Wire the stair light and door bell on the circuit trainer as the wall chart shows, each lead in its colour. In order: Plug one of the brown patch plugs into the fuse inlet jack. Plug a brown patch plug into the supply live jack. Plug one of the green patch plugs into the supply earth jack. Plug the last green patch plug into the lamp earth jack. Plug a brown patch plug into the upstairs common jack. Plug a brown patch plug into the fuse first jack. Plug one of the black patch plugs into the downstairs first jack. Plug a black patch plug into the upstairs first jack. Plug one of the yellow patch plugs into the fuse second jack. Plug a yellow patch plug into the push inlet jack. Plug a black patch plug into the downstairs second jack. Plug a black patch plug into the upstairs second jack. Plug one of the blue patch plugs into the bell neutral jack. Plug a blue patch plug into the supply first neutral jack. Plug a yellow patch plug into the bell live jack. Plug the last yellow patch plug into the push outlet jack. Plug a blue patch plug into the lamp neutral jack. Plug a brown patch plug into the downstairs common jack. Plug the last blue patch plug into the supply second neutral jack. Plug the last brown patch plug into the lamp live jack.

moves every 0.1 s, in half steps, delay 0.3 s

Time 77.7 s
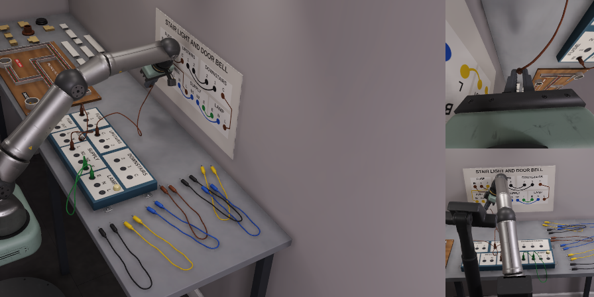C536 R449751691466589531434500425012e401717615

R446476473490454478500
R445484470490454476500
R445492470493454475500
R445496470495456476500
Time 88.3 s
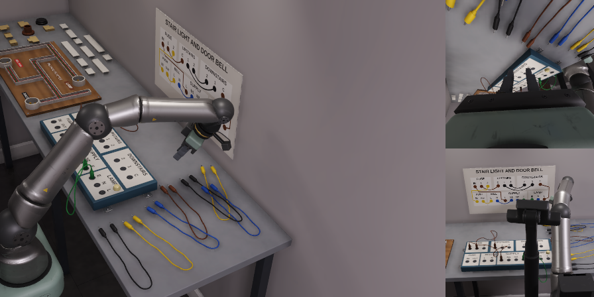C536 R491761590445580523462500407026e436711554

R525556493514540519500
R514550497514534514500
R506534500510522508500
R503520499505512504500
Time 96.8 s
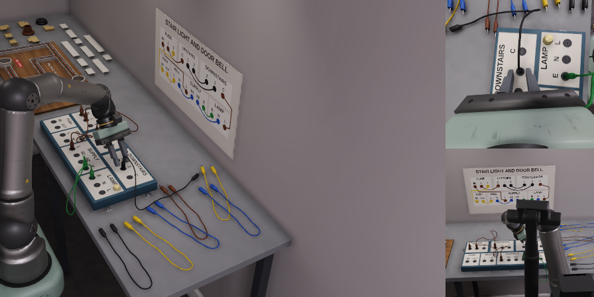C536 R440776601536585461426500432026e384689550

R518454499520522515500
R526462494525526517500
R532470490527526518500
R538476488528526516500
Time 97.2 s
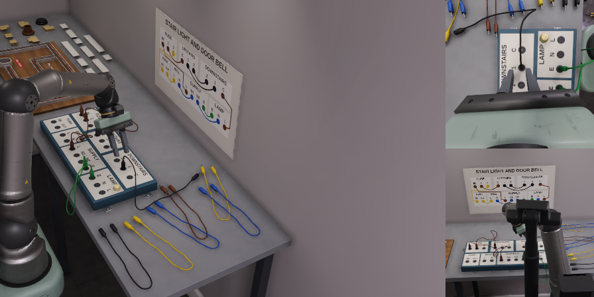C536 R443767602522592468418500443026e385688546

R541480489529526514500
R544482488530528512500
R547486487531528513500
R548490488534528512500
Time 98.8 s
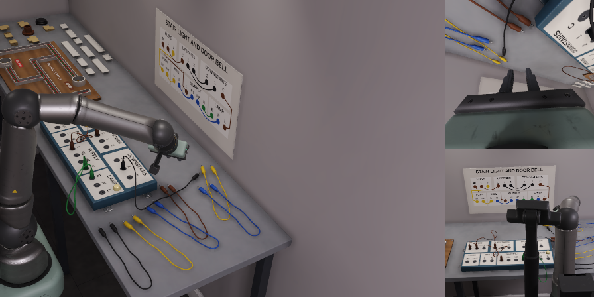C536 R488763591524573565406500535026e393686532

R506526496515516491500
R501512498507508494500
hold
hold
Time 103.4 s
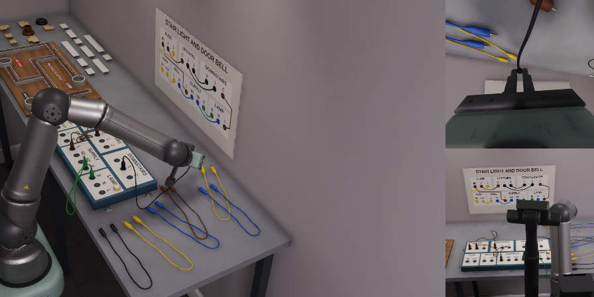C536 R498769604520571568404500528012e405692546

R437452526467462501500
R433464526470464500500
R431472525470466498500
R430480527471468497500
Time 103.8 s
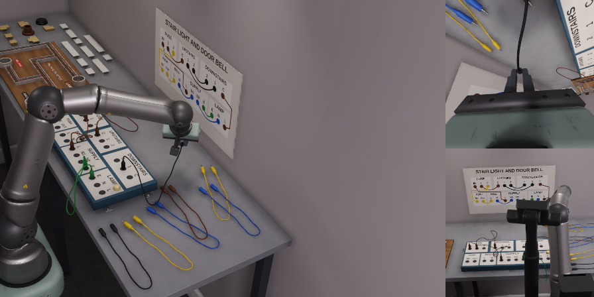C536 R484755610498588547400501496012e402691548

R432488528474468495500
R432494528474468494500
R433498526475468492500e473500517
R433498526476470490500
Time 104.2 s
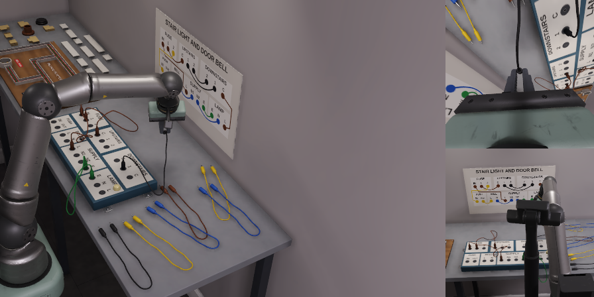C536 R470751615492595529404500474012e398691551

R435500525477472488500
R438502524479470489500
R438504524479470487500
R438508524479472487500
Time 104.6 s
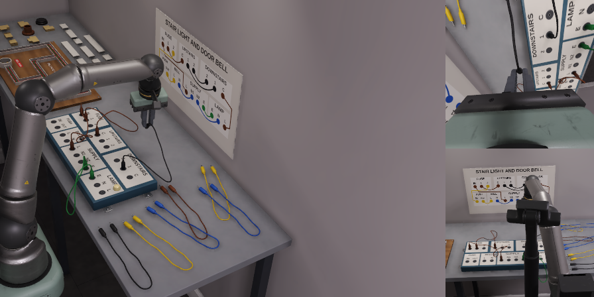C536 R454751621497600507414501450012e392691553

R438508524480472485500
R440510525481472483500
R439512522484472482500
R441518523484472482500
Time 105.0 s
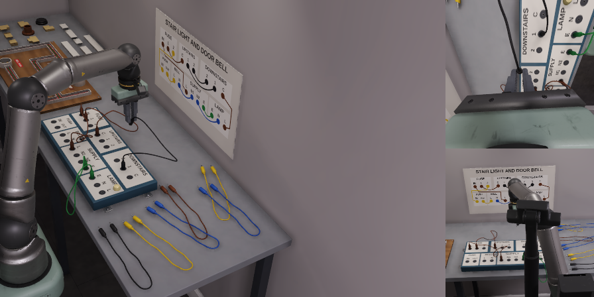C536 R442752626506600493425500434012e387691555

R442522524484472480500
R445530523484470480500
R448536520487470479500
R456544516490472478500
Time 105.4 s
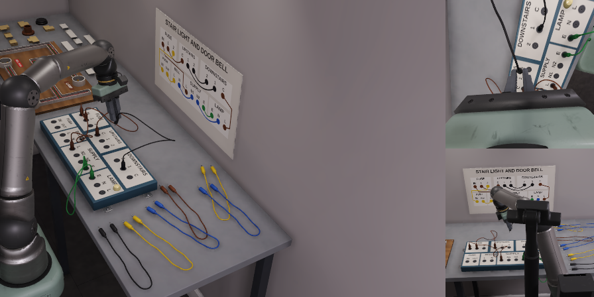C536 R427757632525595483444500417012e381691557

R464550513490472478500
R476550510492476482500
R490544504495480485500
R496530500498488490500
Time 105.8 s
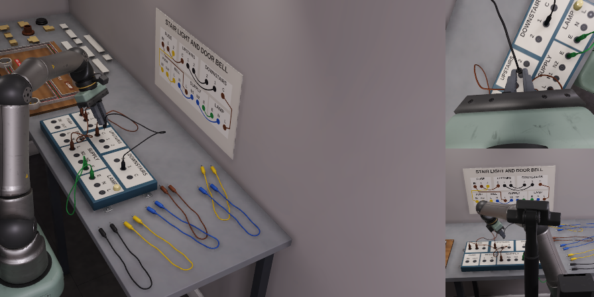C536 R418767635544588483463500407012e376692559

R497518501498494495500
hold
R500502500
hold
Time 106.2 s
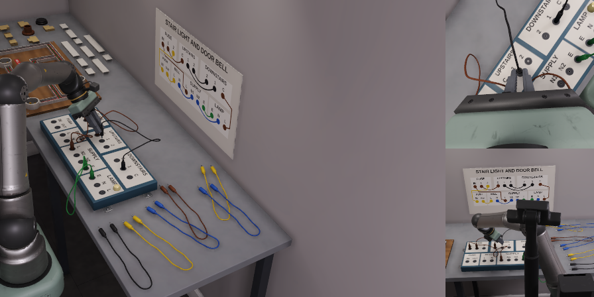C536 R417773635551585485471500404012e374692560

hold
hold
hold
R500504500
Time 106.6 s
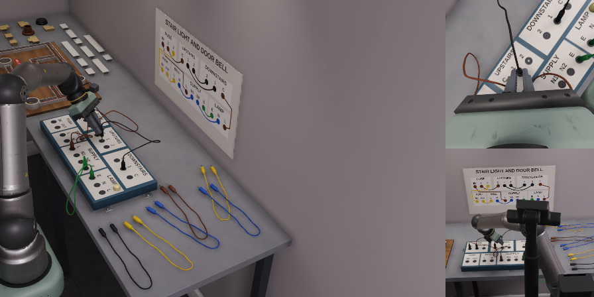C536 R417773635551585485471500404012e373692560

R499510502
R499514502
R500516500
R500518500
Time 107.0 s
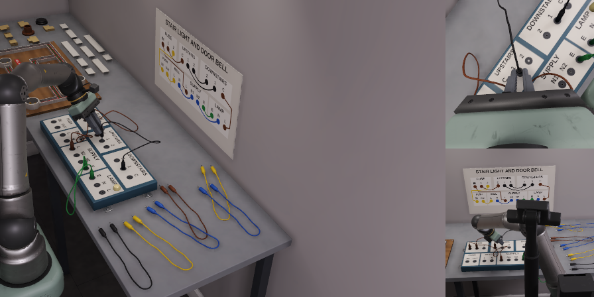C536 R417774636551585485471500404012e373693561

R500520500
R500524500
R500528500
R500524500
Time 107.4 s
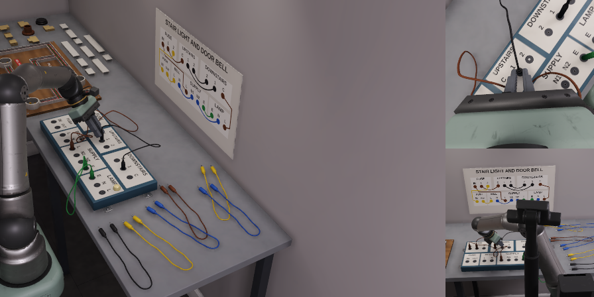C536 R417777635551585485471500404012e373693562

hold
R500512500
R500504500
hold
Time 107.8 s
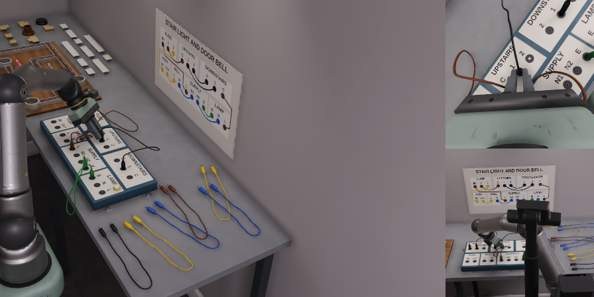C536 R417778635552584485471501404012e373694563

hold
R500500500500500500500
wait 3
R500500500500500500514
hold
hold
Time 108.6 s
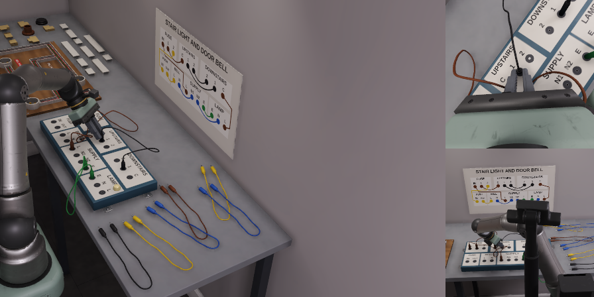C536 R417778635552584485471500404012e373694562

hold
hold
R493492506499500502500
R487480505501500503500
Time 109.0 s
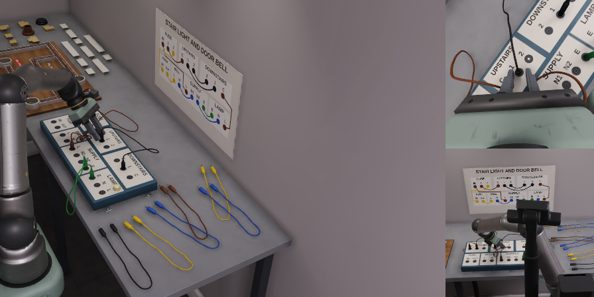C536 R417778635552584484471500404025e373693562

R487456495503502508500
R493432480506504516500
R516430457508506523500
R536442439510510528500
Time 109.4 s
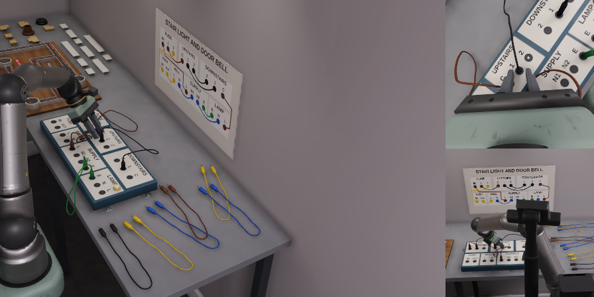C536 R415771634547587485470500405026e373692560

R545456428511510531500
R548466421510510532500
R549474419511510531500
R550482417513510531500
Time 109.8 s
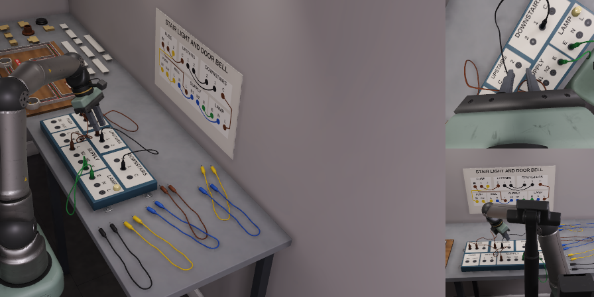C536 R423759621527596490464500407026e379687544

R548488416514510530500
R551492415514510530500
R548494416514510530500
R548496416514510530500
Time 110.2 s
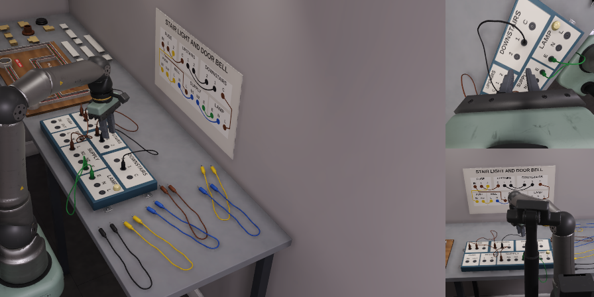C536 R434756602503600499457500410026e383685529

R547498413515508530500
R547500413516508528500
R546502415516510528500
R546506415516510528500
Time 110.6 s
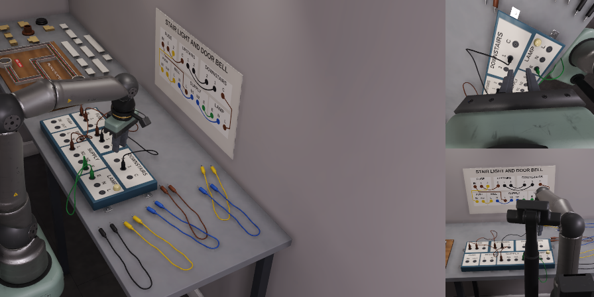C536 R444755583481597511450500413026e384685523

R546510415517510527500
R546516415517510527500e550512567
R545524419517508527500
R543534423517508527500
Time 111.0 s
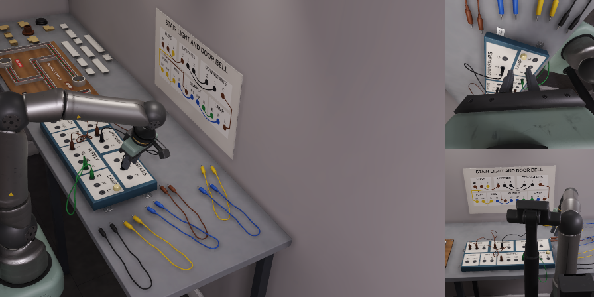C536 R455756564462589527443501418026e389686529

R540546426520510526500
R535560437520510526500
R525566456519508523500
R515568474516506520500
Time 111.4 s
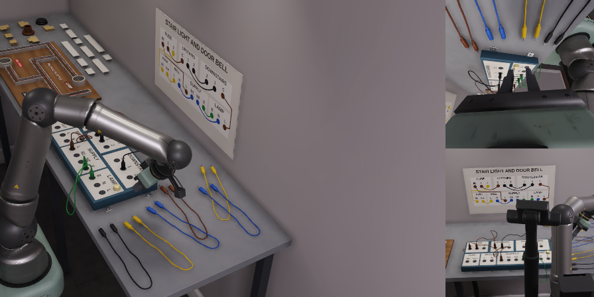C536 R463763549450577540438500421026e408692544

R506550485510504513500e553528492
R504528495506502507500e524510484
R500510500
R499504502
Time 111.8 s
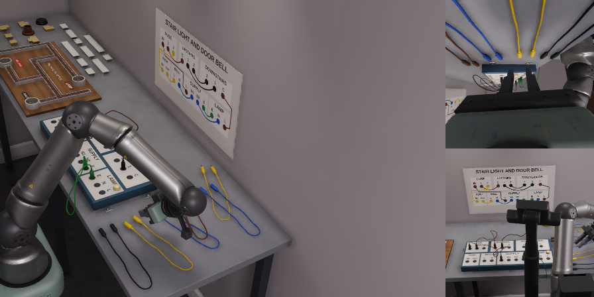C536 R467777542441563551434500425026e427702546

hold
R500500500
hold
hold
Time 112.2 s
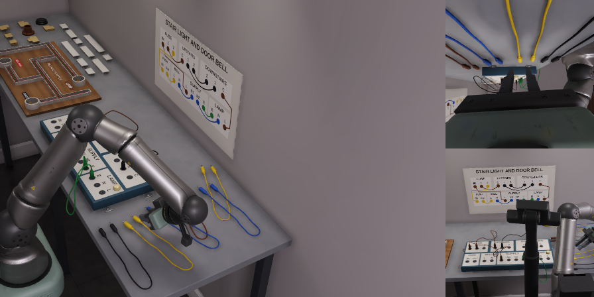C536 R467778542441562552434500425026e428702545

R493506506501500503500
R486512512502500505500
R478524521506500507500
R472532525510500508500
R476536520508500508500
R486534512504500506500
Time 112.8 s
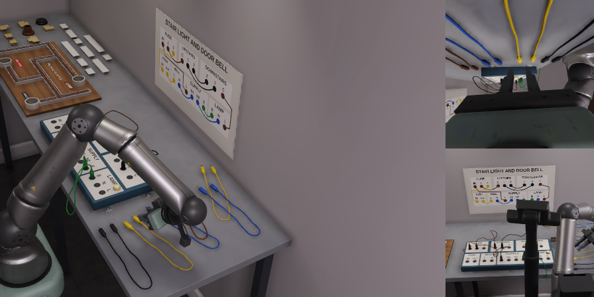C536 R465780544439560553434500425026e428702546

R494522504
R498510499
hold
hold
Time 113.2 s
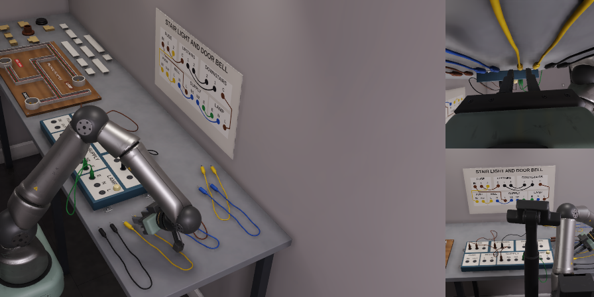C536 R461788547436554555434500425026e431705547

R500500500500500500474
hold
hold
hold
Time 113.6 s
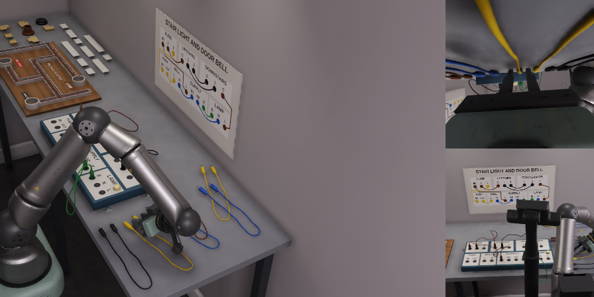C536 R460788547436554555434500425026e431705547

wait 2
R500486500499498497500
R499470502496494494500
R497450503493486491500
R495434507490480487500
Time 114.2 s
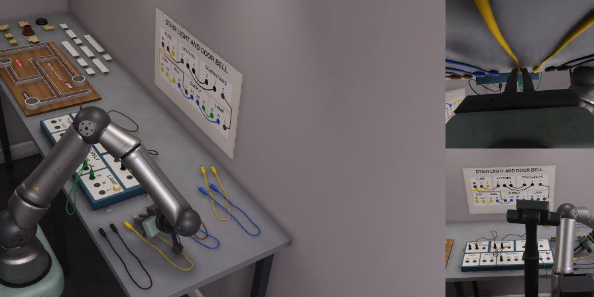C536 R460788547436554555434500425011e430704547

R490424513488474482500
R487420521487472479500
R484422528489472480500
R481428535491474481500
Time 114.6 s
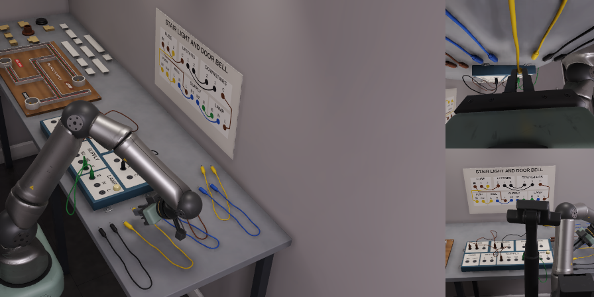C536 R460776548436563544444500417011e418697545

R475434544491474479500
R470440550491472479500
R467450558494472478500
R467458562494472478500
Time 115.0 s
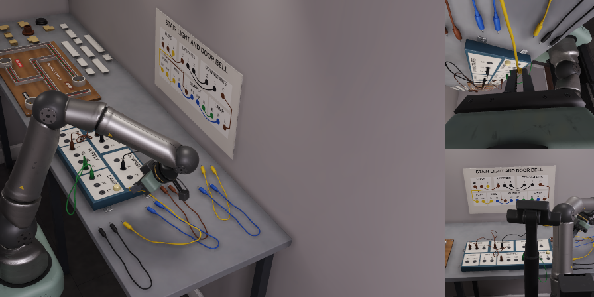C536 R455757557441577522465500406011e402690540

R464464565496474479500
R464472570497474477500
R462478571499472476500
R460484574501472477500
